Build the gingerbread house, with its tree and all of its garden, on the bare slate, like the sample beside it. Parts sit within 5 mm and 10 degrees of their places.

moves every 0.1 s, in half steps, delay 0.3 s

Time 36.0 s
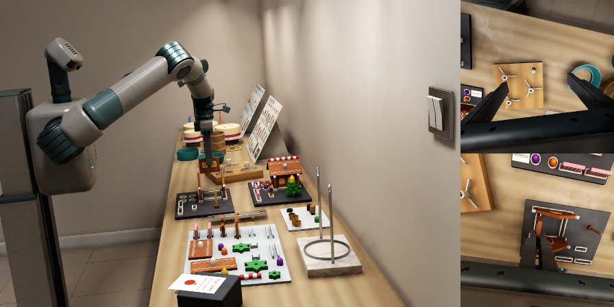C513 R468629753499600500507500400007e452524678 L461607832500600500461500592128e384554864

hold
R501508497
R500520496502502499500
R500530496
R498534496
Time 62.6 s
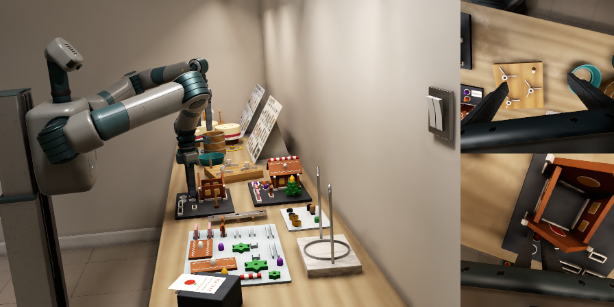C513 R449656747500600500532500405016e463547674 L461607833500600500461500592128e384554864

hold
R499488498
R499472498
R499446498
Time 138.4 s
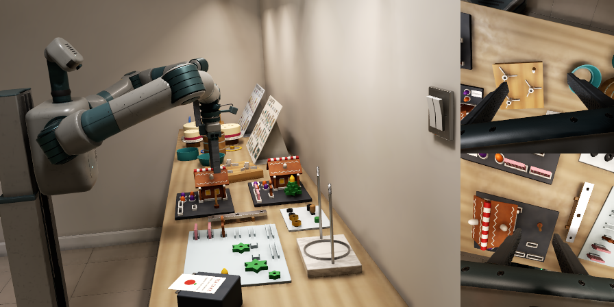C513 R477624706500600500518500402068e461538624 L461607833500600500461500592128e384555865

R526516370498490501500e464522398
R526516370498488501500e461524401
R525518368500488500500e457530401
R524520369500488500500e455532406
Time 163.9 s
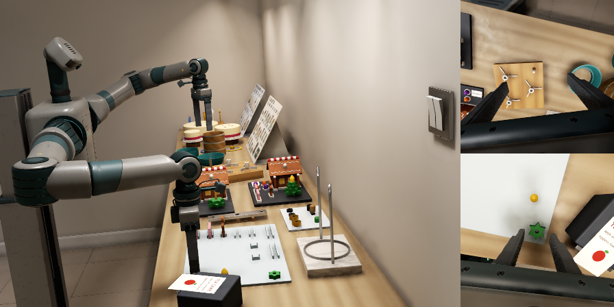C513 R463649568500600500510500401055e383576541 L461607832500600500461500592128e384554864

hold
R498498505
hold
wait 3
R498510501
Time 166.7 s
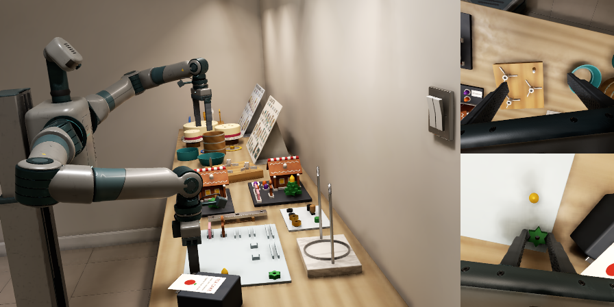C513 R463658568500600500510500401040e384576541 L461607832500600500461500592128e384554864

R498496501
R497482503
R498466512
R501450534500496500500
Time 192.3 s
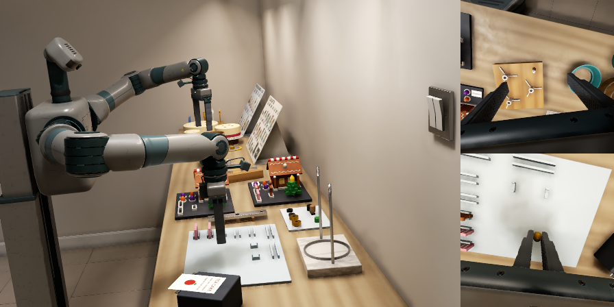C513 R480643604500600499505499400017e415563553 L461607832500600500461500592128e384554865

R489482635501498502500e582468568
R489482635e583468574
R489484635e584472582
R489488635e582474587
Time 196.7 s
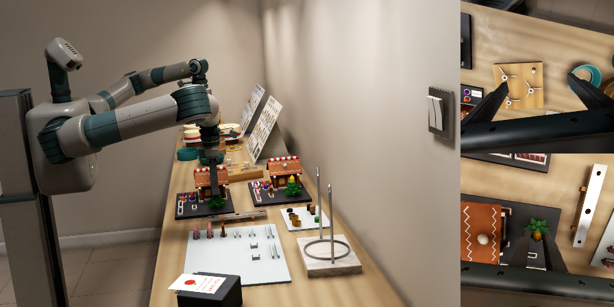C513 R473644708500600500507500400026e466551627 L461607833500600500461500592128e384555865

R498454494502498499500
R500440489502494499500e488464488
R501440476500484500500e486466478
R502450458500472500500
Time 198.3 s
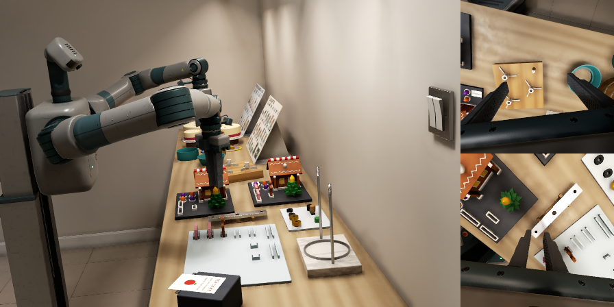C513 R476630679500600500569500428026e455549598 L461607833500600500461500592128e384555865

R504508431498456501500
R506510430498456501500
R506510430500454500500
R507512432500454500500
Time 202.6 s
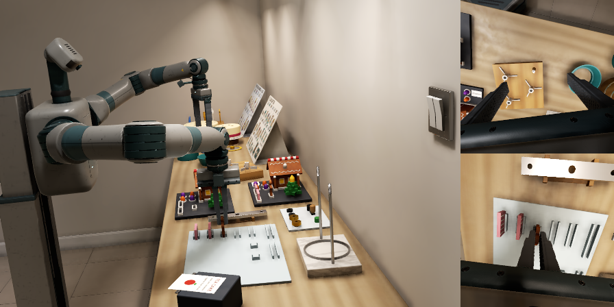C513 R480649645500600500600500502010e440564572 L461607832500600500461500592128e384555865

R499482498
R498462501e498476501
R493436514
R483420533
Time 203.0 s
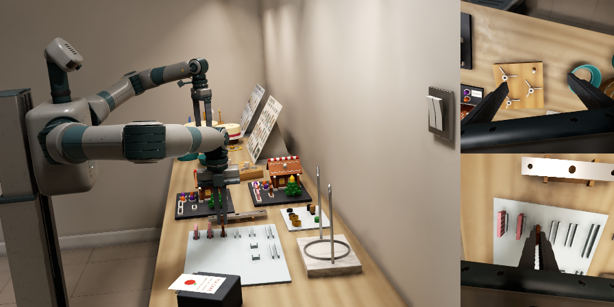C513 R480649645500600500600500502007e440564572 L461607832500600500461500592128e384555865

R472422563500498500500
R460434590
R451454611500496500500e553462575
R447472622e559464590
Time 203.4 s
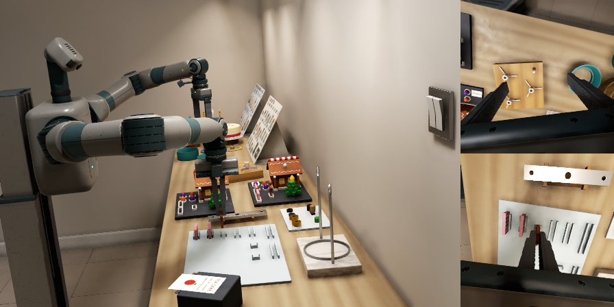C513 R479638648500600500600500502007e441557575 L461607832500600500461500592128e384555865

R446488626e563474599
R444498627501498502500e562480608
R444508625503496501500
R446516624
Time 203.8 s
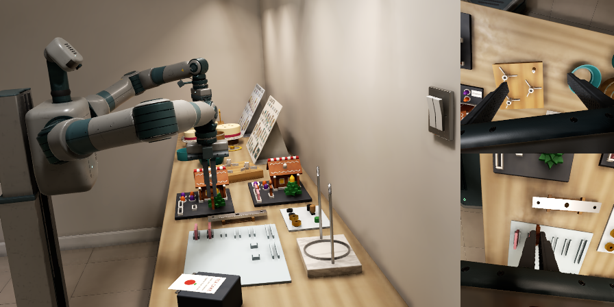C513 R470630670501600499600500504007e450551589 L461607833500600500461500592128e384555865

R447524622502496499500
R448530619e547508628
R453534602e537512615
R462536581503498501500
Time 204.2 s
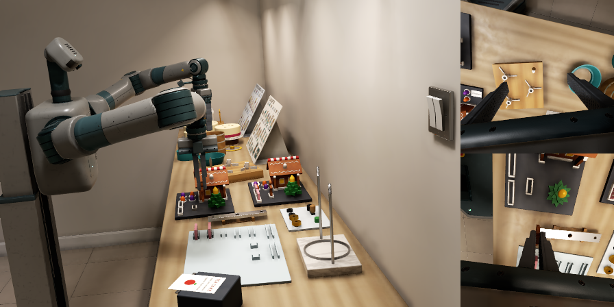C513 R462632690500600499600500506007e460550609 L461607833500600500461500592128e384555865

R476532551
R485526528
R494514511
hold
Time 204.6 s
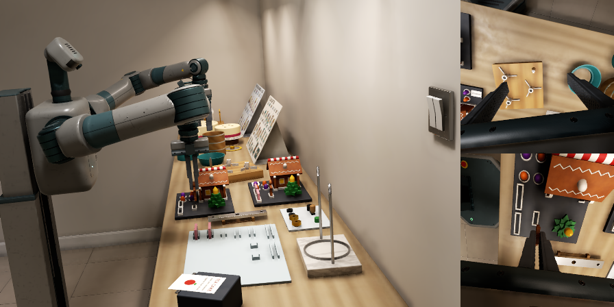C513 R455638707500600499600500507007e466552626 L461607833500600500461500592128e384554865

hold
hold
R498508501499500498500
R498518501497500499500
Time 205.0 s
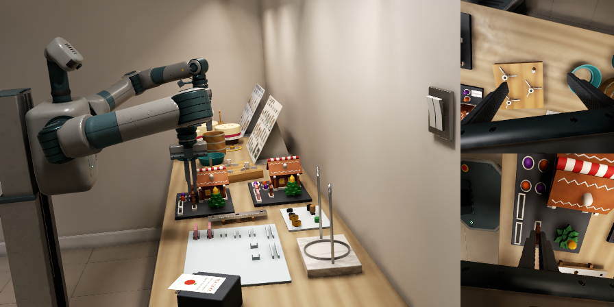C513 R454641710500600500600500507007e466553628 L461607832500600500461500592128e384554865

R498524501
R499524498
R499522498
R497518497
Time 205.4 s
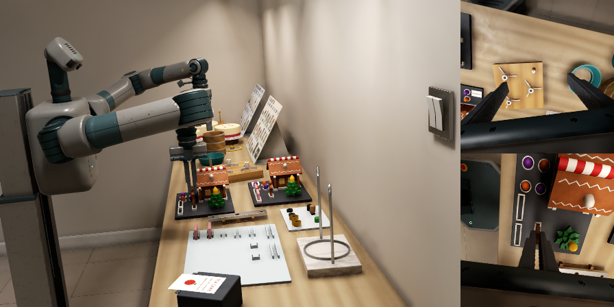C513 R453644710500600499600500507007e467555630 L461607833500600500461500592128e384554865

R497512499
hold
hold
hold
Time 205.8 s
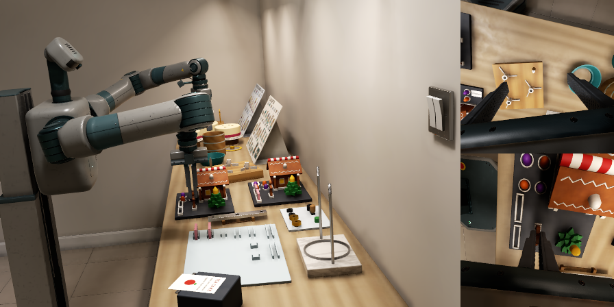C513 R453647710500600499600500507007e467557630 L461607833500600500461500592128e384554865

R499498498500500500514
hold
hold
hold
R497490499
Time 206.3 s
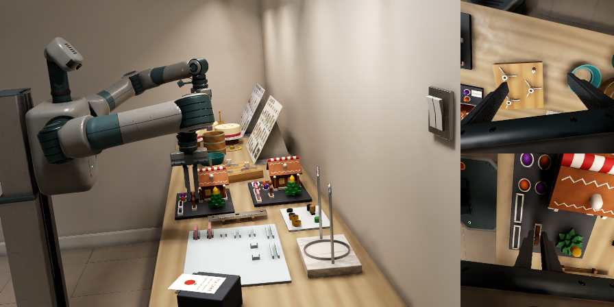C513 R454647710500600499600500507021e468557630 L461607833500600500461500592128e384554865

R497474499
R498454496
R500438489e489460485
R506436467e484458461
R513446438e478468431
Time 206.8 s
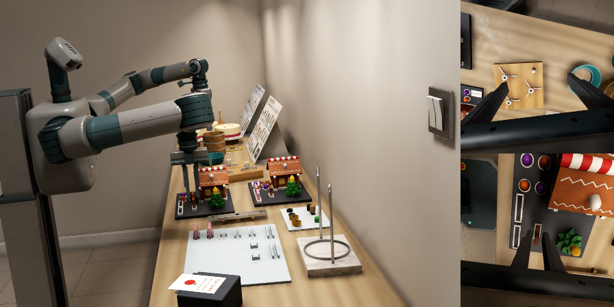C513 R454645710500600499600500507021e467555630 L461607833500600500461500592128e384554865

R522464406500502500500e472486401
R528482385e465500380
R530498373500504500500e458512372
R531508370e452518373
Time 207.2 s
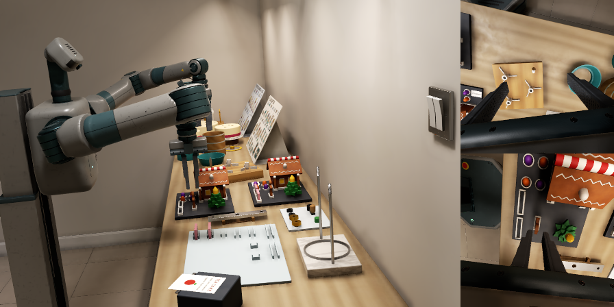C513 R455635704500600499600500507021e463549620 L461607833500600500461500592128e384555865

R531516370500504500500e445528373
R532520370e440528382
R531526370500504500500
R531530372
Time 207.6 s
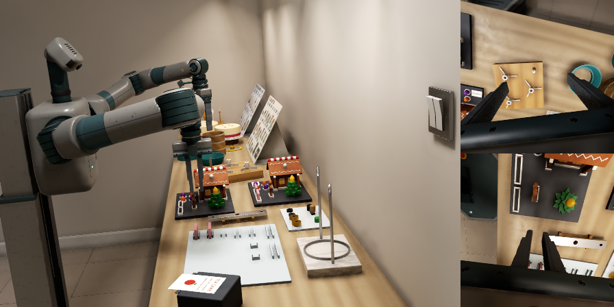C513 R461635683500600500600500505021e455552597 L461607832500600500461500592128e384555865

R527532383
R524530401500502500500
R518526428
R511522452
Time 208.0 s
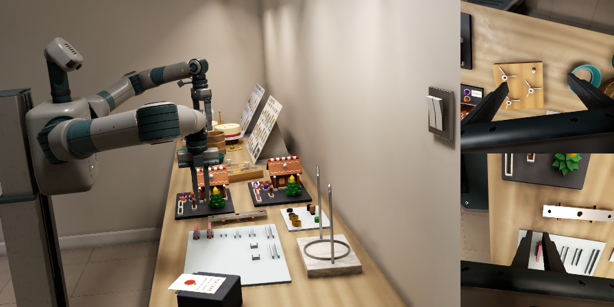C513 R466640660500600500600500503021e443558578 L461607832500600500461500592128e384555865

R504516474
R502508488
hold
hold
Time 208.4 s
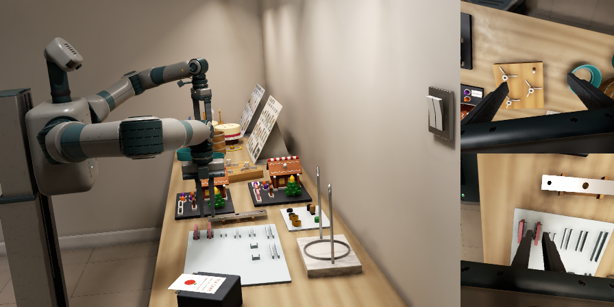C513 R469644648500600500600500503021e438562570 L461607832500600500461500592128e384555865

hold
R497512499500502500500e504496505
R497526499e507506506
R499540498
R499546498
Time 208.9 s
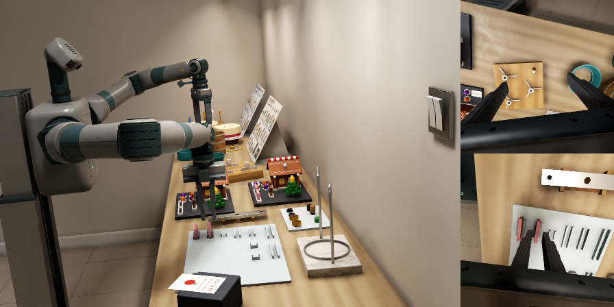C513 R470646648500600500600500502021e437562570 L461607832500600500461500592128e384555865

R499540498
R497528499
R497516499
hold
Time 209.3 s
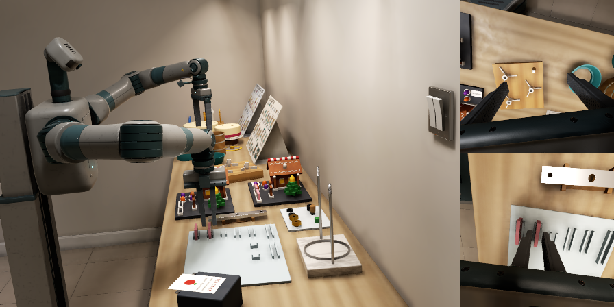C513 R470652647500600500600500502021e439565571 L461607832500600500461500592128e384554865

hold
hold
R500498500499500498497
R498498501499500498496
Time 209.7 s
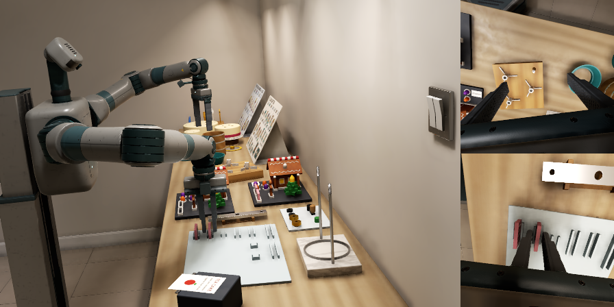C513 R470655647500600500600500502021e439566571 L461607832500600500461500592128e384554865

hold
R497498499500500500497
hold
R499498498500500500497
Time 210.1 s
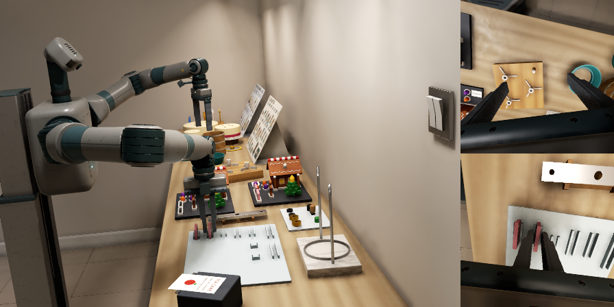C513 R470655647501600500600499502017e439566571 L461607832500600500461500592128e384554865

hold
R499498498500500500497
hold
R497498499500500500497
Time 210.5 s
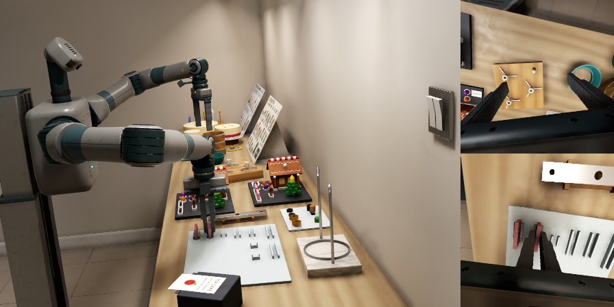C513 R470655647500600500600500502011e439566571 L461607832500600500461500592128e384554865

hold
hold
R498496501
R498484501
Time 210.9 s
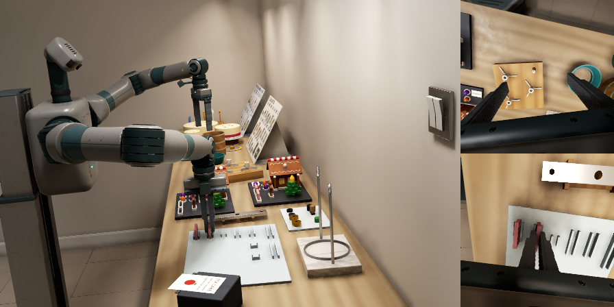C513 R470655647500600500600500502006e439566571 L461607832500600500461500592128e384554865

R499468503
R493446514
R484432530e511462517
R474428558500498500500e529458538
R465432582e543456558
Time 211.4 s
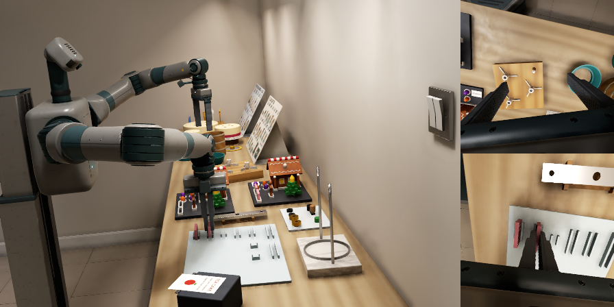C513 R470650648500600500600500502006e439564571 L461607832500600500461500592128e384554865

R459442599e554458573
R454452608501498502500e558458588
R454460612501496502500e560462598
R450468614e559466605
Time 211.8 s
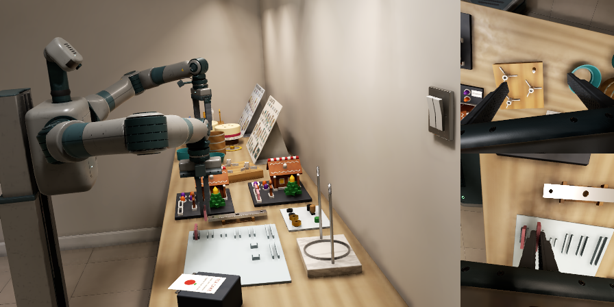C513 R465640658501600500600499502006e445557579 L461607832500600500461500592128e384554865

R451476616e558472613
R451482616502498499500e552476621
R451490616e549484623
R451498616502498499500e543488629
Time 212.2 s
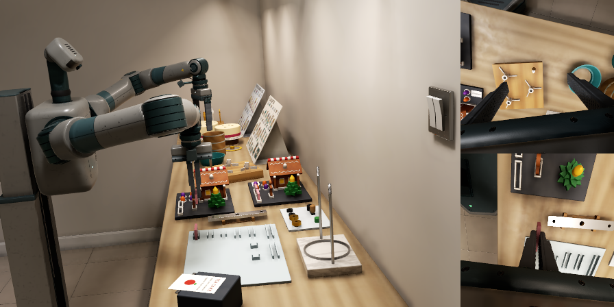C513 R457633680500600499600500504006e455550598 L461607832500600500461500592128e384555865

R451508616501498502500e539496631
R452518613501496502500e533502631
R456534607
R459550595502498499500
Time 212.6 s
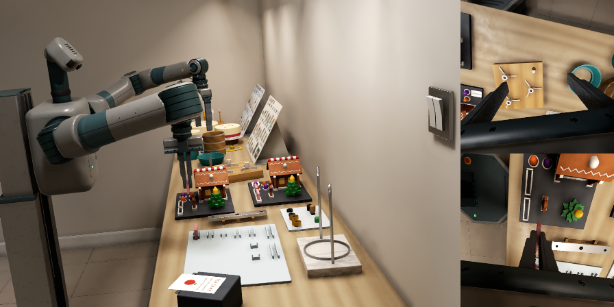C513 R449632698501600499600500505006e463547620 L461607833500600500461500592128e384555865

R467560572
R478560546
R488548522
R495534509
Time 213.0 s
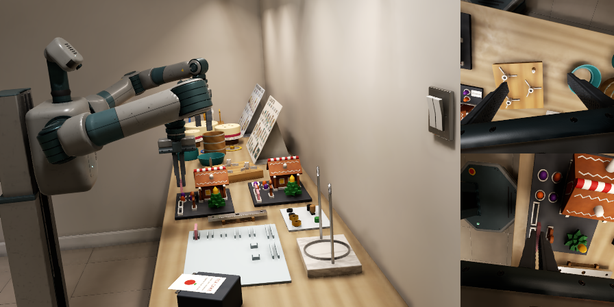C513 R442639717500600499600500507006e467551641 L461607833500600500461500592128e384554865

R498518501
hold
hold
hold
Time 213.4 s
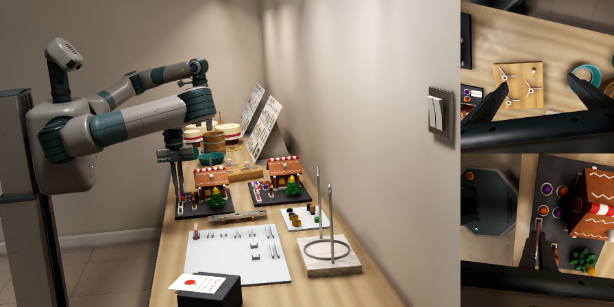C513 R440647721500600499600500507006e468556646 L461607832500600500461500592128e384554864

hold
hold
hold
R498498496
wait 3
R499508498502498499500
R497518499
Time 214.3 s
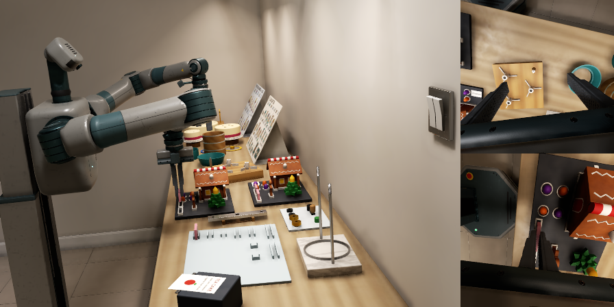C513 R440647721500600500600500507006e468556645 L461607833500600500461500592128e384554865

R497524499
R497524499
R499520498
R499518498
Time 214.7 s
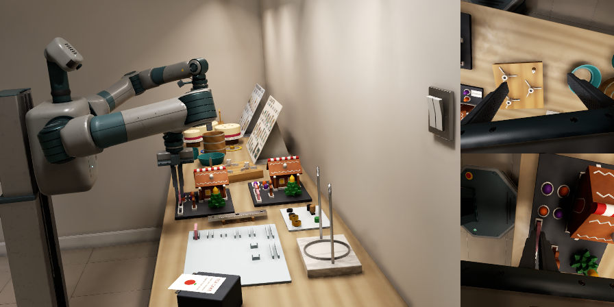C513 R440650721500600500600500508006e469558645 L461607833500600500461500592128e384554865

R499512498
hold
hold
R497500499500500500515
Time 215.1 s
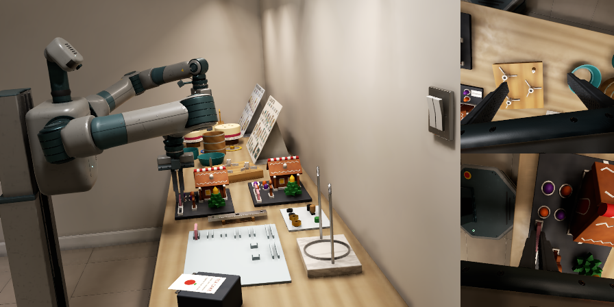C513 R440653721500600500600500508006e469561646 L461607833500600500461500592128e384554865

hold
hold
hold
R499496498
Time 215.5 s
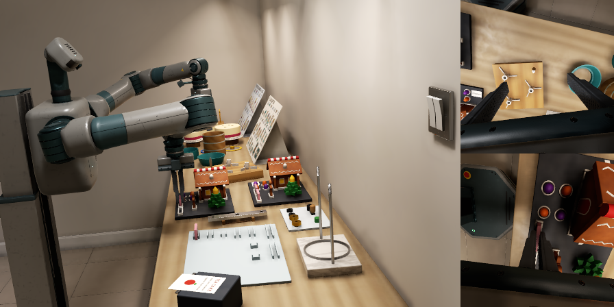C513 R440654721500600500600500508021e469561646 L461607833500600500461500592128e384554865

R499482498
R500464496
R502440490e493456483
R507426480e490446470
R520424455500502500500
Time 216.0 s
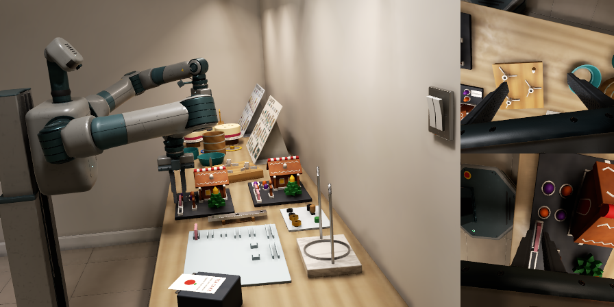C513 R440652721500600500600500508021e469559645 L461607833500600500461500592128e384554865

R532436426500502500500
R543454400
R547470383500502500500
R547486374e466500360
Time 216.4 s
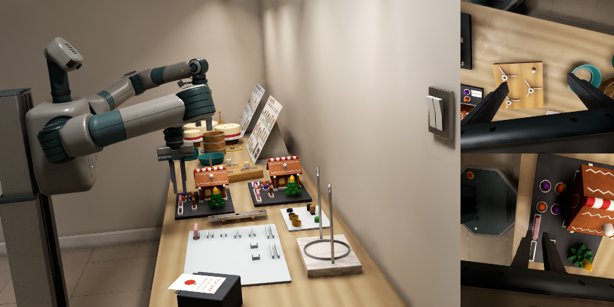C513 R443641717500600500600500507021e467550636 L461607833500600500461500592128e384554865

R542494372498504501500e459504365
R537502370e452512364
R532508368498504501500e446520369
R526514366e438524372
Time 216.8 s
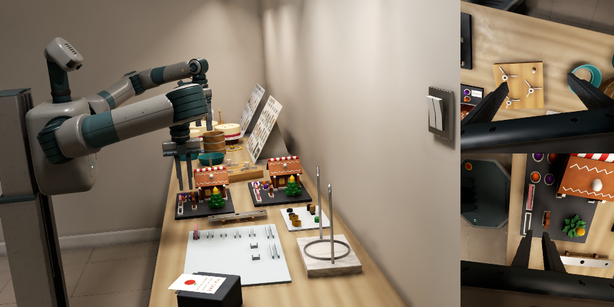C513 R452636694500600501600500506021e461550612 L461607832500600500461500592128e384554865

R522518365e432528377
R515522368499502498500e426532384
R511526374499504498500e423534393
R506526389e429532413
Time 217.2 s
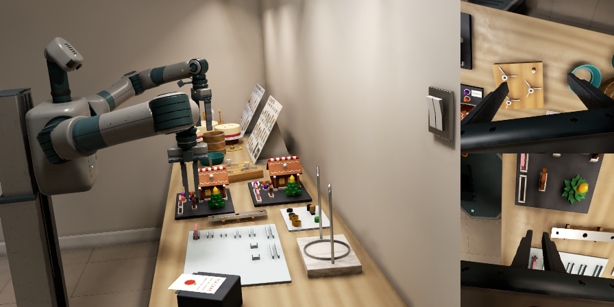C513 R457637674500600501600500504021e450553588 L461607833500600500461500592128e384554865

R503526408498502501500e443530435
R500522437e461520458
R499518461
R499510481
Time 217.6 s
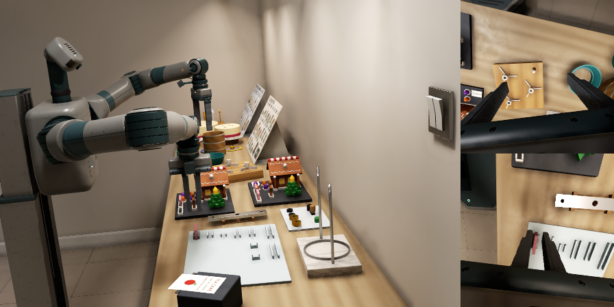C513 R459642654500600501600500502021e437559571 L461607832500600500461500592128e384555865

hold
hold
hold
hold
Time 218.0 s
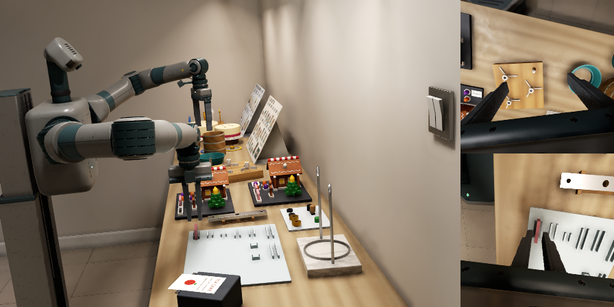C513 R459645647500600500600500502021e434561567 L461607832500600500461500592128e384555865

hold
R498498501
hold
hold
R498500501
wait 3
R498510501
R498524501
R497540499
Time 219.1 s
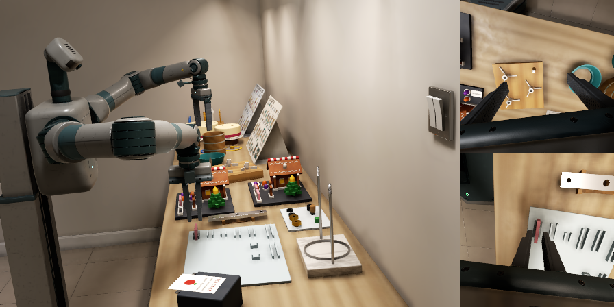C513 R459645647500600500600500502021e434561568 L461607832500600500461500592128e384555865

R497546499
R499540498
R499530498
hold
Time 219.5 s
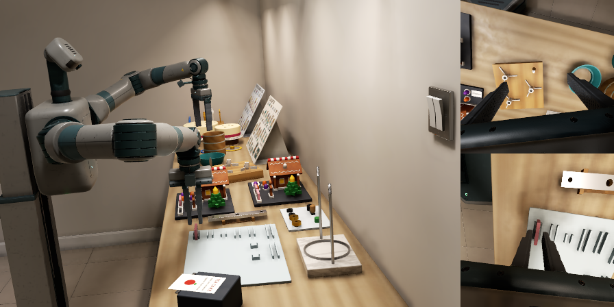C513 R459650647500600500600500502021e435564568 L461607832500600500461500592128e384555865

R498506501
hold
hold
hold
